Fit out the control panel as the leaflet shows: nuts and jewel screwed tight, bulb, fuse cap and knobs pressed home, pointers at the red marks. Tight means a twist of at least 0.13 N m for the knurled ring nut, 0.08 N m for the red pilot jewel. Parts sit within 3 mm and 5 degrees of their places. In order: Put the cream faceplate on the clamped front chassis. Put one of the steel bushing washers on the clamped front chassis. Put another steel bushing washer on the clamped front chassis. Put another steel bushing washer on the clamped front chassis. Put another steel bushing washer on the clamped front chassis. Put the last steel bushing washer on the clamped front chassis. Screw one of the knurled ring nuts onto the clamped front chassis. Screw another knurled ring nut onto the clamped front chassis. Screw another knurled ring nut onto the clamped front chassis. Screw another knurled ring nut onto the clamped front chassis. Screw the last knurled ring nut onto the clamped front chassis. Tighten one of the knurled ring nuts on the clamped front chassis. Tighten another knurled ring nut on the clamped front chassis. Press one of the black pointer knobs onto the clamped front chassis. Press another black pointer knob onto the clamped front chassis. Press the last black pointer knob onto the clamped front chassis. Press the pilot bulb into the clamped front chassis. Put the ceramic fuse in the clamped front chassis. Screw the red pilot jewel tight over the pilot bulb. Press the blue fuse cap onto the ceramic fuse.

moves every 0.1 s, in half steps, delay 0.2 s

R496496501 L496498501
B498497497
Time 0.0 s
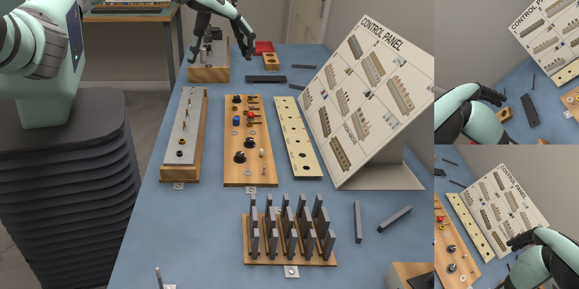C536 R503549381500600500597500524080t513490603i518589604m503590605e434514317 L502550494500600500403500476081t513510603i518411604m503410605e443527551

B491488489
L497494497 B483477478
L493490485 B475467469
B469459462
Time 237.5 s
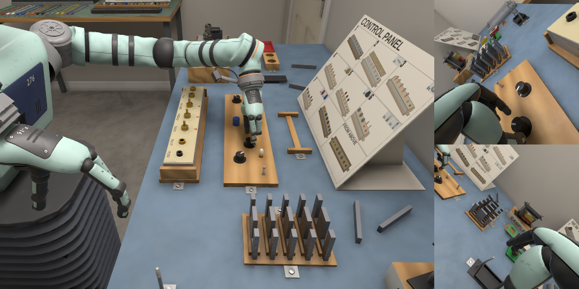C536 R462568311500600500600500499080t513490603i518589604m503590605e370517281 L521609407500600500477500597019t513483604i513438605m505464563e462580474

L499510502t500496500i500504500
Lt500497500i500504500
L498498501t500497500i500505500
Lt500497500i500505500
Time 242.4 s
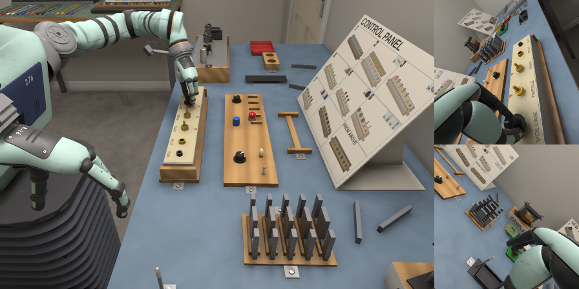C536 R461568311500600500600500499080t513490603i518589604m503590605e371517281 L481601441501600500445501584008t512476604i513447605m505462554e427570520

L498490501t500501500i500498500
L499478498t500502500i500498500
L505470489500498500500t500503500i500497500
L520472466500490500500t500505500i500495500m500500502
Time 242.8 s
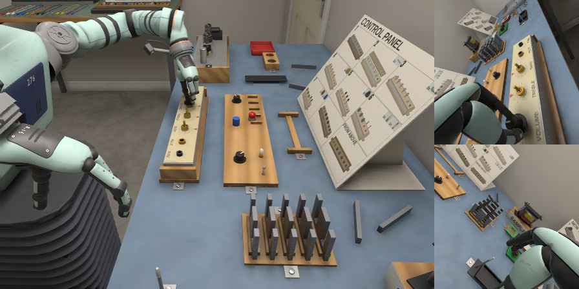C536 R462568312499600500600501499080t513490603i518589604m503590605e371518281 L481600441500600500446500584011t513477604i513445605m505462554e428569520

L537476442500482500500i500495500m500501505
L555486418500474500500m500501506
L566494400500468500500m500501506
L571496391499466498500
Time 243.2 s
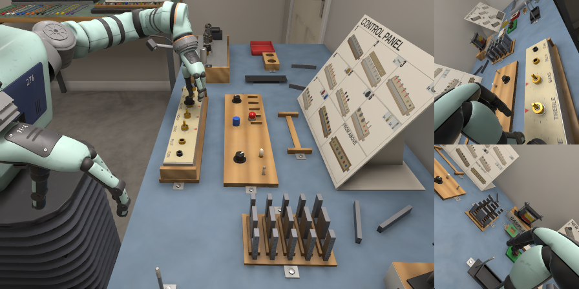C536 R462568312500600500600500499080t513490603i518589604m503590605e371517281 L488594432499600500437499578018t512482604i513440605m505463557e436568514

L572498387499464496500
L568506394499466498500
L562518405499468498500
L549540424499474496500
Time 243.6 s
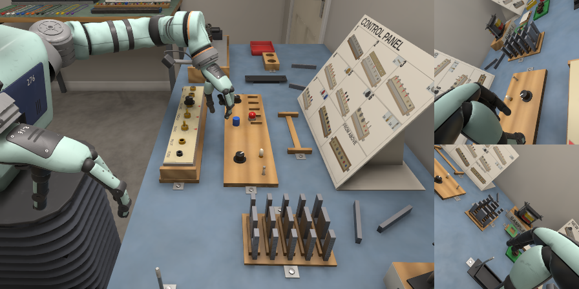C536 R462568312499600500600501499080t513490603i518589604m503590605e370517281 L504595408499600500419499559019t512483604i513439605m505464562e456567491

L534556447499482496500
L515552475
L502540494
L498522501
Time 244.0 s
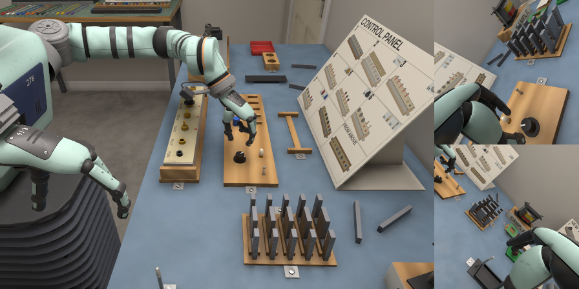C536 R462568311499600500600501499080t513490603i518589604m503590605e370517281 L514604393499600500411499545019t512483604i513439605m505464562e464570472

hold
hold
hold
L499510502t500495500i500504500
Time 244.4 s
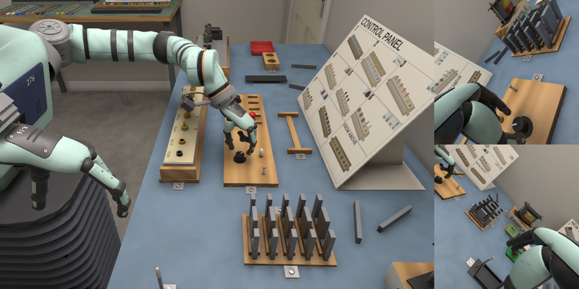C536 R462568311500600500600500499080t513490603i518589604m503590605e370517281 L514609392500600500411500545019t512483604i513439605m505464562e464574471

L499520502
L498516501i500504500
L498510501t500497500i500504500
L498504501t500497500i500504500
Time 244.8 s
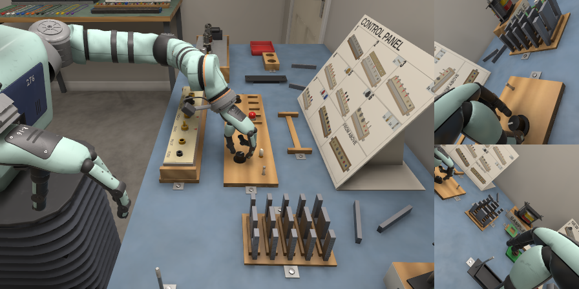C536 R462568311499600500600501499080t513490603i518589604m503590605e370517281 L514612392500600500411500545013t512479604i513442605m505464562e463575471

Lt500497500i500504500
Lt500497500i500504500
L498494501t500497500i500504500
L498478501i500503499
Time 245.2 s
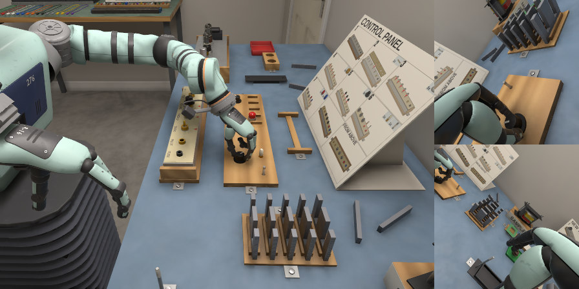C536 R462568311500600500600500499080t513490603i518589604m503590605e370517281 L514613392500600500411500545009t513476604i513445605m505464562e463577471

L495460505t501494498i501506498m500500498
L480440519500508500500t501490497i502509497m500500497
L462426539500520500500
L441434562500532500500t500490497i501510497m500500497
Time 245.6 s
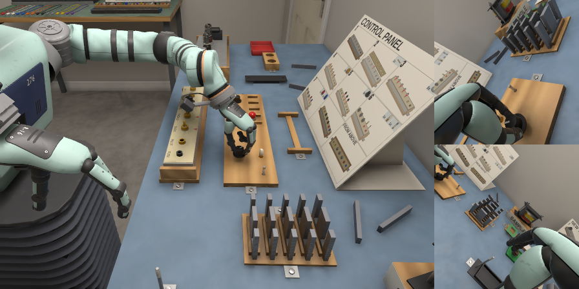C536 R462568311499600500600501499080t513490603i518589604m503590605e370517281 L514607393500600500411500546007t513475604i513447605m505464561e463574471

L423452580500542500500m500500497
L412474589499546502500
L407490592501548502500t501491498m500500497e436512600
L416496584501546502500
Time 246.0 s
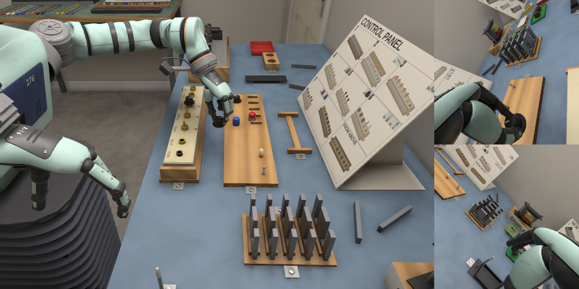C536 R462568311500600500600500499080t513490603i518589604m503590605e370517281 L500595407501600499426501567006t512474604i513447605m505464557e458569488

L430500571501540504500
L451502548501528504500t501490497m500499498
L470504525501516502500
L487504511
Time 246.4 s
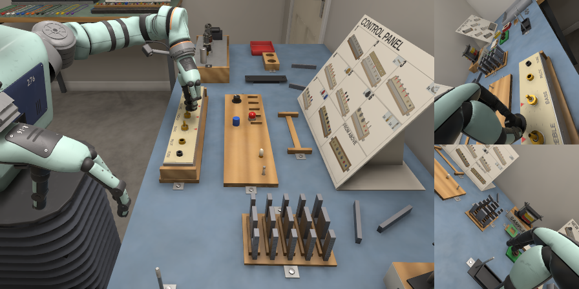C536 R462568312500600500600500499080t513490603i518589604m503590605e370518281 L483595424501600499450501587007t513475604i513447605m505464555e443570508

hold
hold
hold
L498500499500504500500
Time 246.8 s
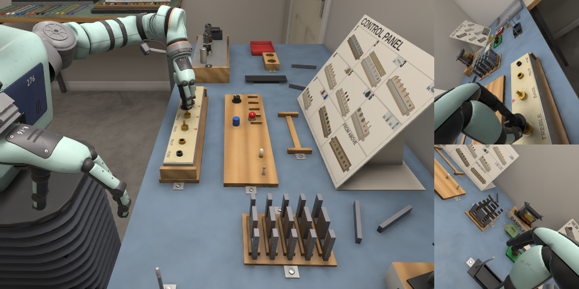C536 R462568312499600500600501499080t513490603i518589604m503590605e371518281 L481596426500600500454500589007t513474604i513447605m505463553e440570511

L498502499500508500500
L500504500
L500506500
L498508501
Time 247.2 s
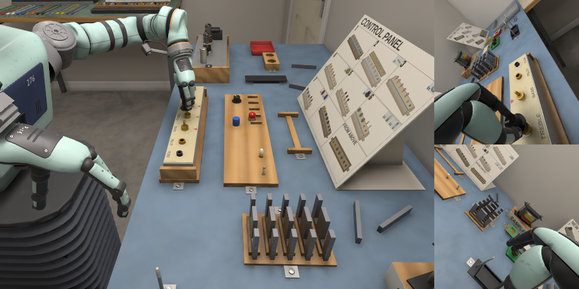C536 R462568312500600500600500499080t513490603i518589604m503590605e370518281 L481597426500600500457500590007t513474604i513447605m505463553e440571511

L498510501
L498508499
L498506499
hold
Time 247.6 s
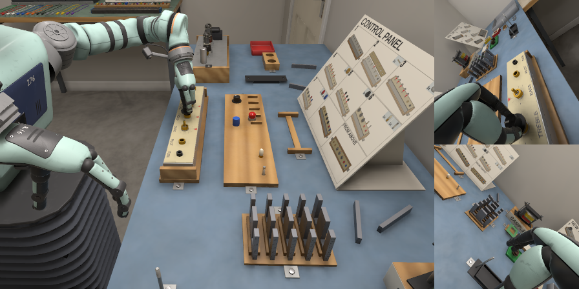C536 R462568312499600500600501499080t513490603i518589604m503590605e370518281 L481599426500600500457500590007t513474604i513447605m505463553e440572511

hold
hold
L498498501500498500500t501492498i502509498
Lt501493498i501508498
L498500499500498500500t501494498i501507498
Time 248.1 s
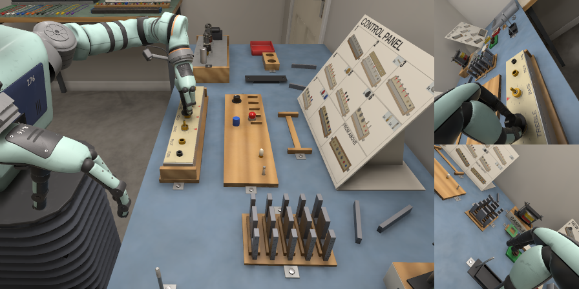C536 R462568312499600500600501499080t513490603i518589604m503590605e370518281 L481600426500600500457500590007t513474604i513447605m505463553e440573511

L498502499
L498506501i501506498
L498510501t501494499
L499514502
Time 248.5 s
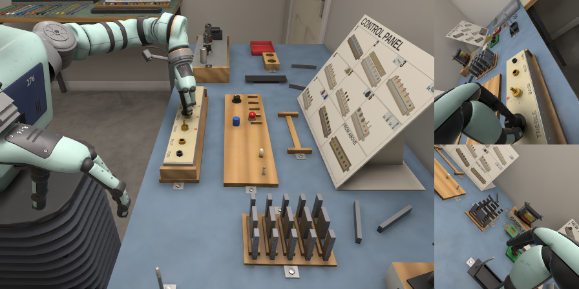C536 R462568312500600500600500499080t513490603i518589604m503590605e370518281 L481600426500600500456500590007t513475604i513447605m505463553e440573511

L499516502m500500501
L498516501t501495499i501506499
L498516501
hold
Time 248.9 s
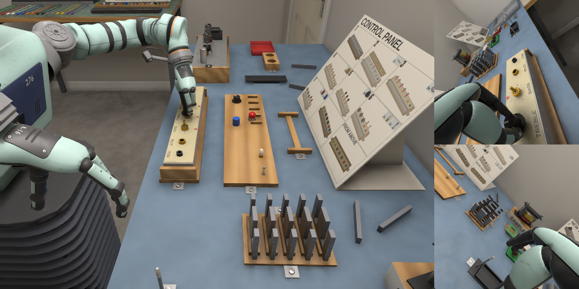C536 R461568311500600500600500499080t513490603i518589604m503590605e371518281 L481601426501600500456501590008t512475604i513447605m505463554e439573511

hold
L498508501t500497500i500503500
L498498501t500499500i500499500
L498496501t500501500
L498490501t500502500i500498500
L499480502500498500500t500502500i500498500
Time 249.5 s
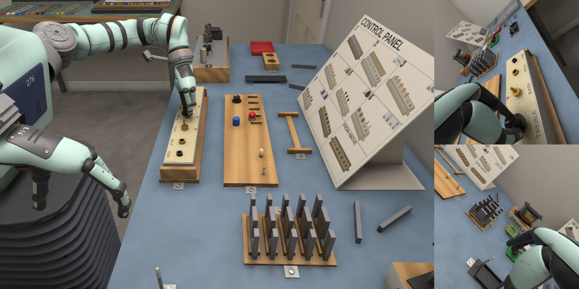C536 R462568312499600500600501499080t513490603i518589604m503590605e371518281 L481601426500600500456500590009t512476604i513446605m505463554e440573511

L503470505500494500500t500503500i500497500
L510470515500482500500t500505500i500495500m500501502
L521476529500466500500i500495500m500500505
L534486543500450500500m500500505
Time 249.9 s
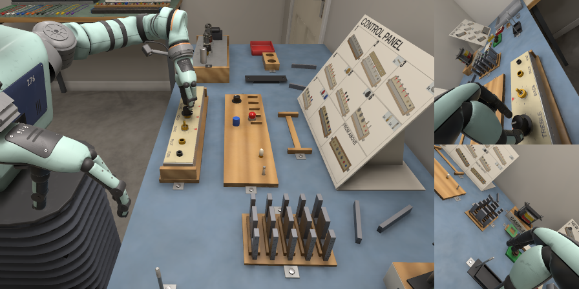C536 R462568312500600500600500499080t513490603i518589604m503590605e370518281 L482596427500600500452500588013t512478604i513443605m505463554e440571511

L543494552500438500500i500498500m500500505
L549498560501428498500t501501500m500500504
L556498566501422498500
L557498568500418500500
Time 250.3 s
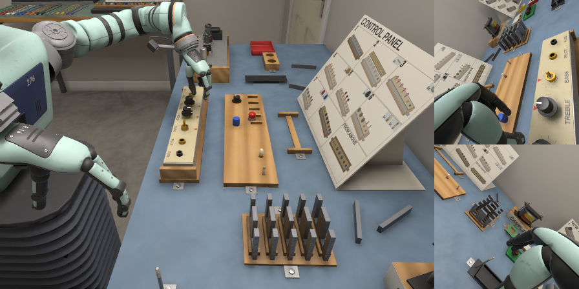C536 R462568312500600500600500499080t513490603i518589604m503590605e370518281 L490594437499600500421499561018t512482604i513439605m505463560e436565514

L559498571502416501500t500501500
L557498568502416499500
L555500563502420499500
L548508557502430499500
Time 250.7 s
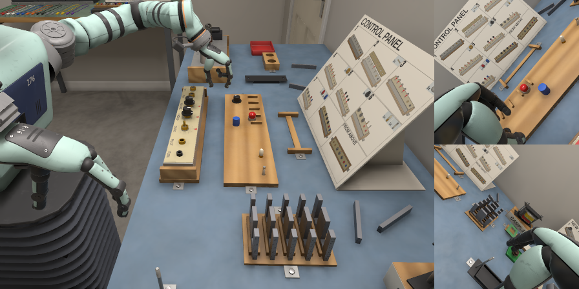C536 R462568312500600500600500499080t513490603i518589604m503590605e370518281 L504594452499600499400499503019t513483604i513439605m505463562e436561514

L540522549502440499500
L529542537502454499500
L520556524502470499500
L509552513502484499500
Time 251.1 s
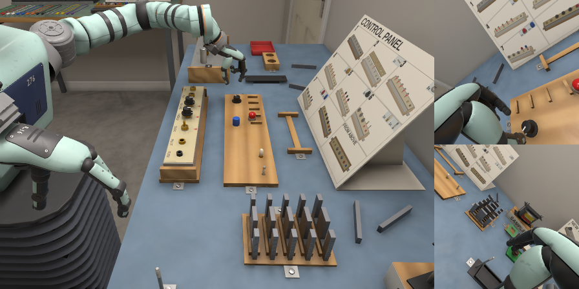C536 R462568312500600500600500499080t513490603i518589604m503590605e370518281 L514598464499600499411499454020t513483604i513439605m505463562e441560509

L501538504
L498518499
L496504499
hold
